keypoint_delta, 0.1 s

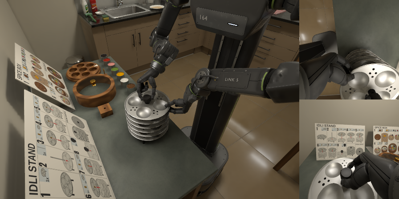R -23 441 507, 5 81 -59, -100 1 -7, 18, tips 13 17 104, 13 57 106, 6 38 53, -9 36 47, -18 35 42. L 62 475 484, -88 37 30, -37 -93 6, 0, tips 13 -32 103, 20 -41 103, 5 -43 104, -8 -32 49, -18 -35 43. Base. Camera 632, -2 67 75, 100 2 0

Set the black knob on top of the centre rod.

R500500501484501498515501500t501509499i501490498r500500500l501499501 L500500500500499501500499501t502474486i497509495m499511493r500499500l500501500 B500500500
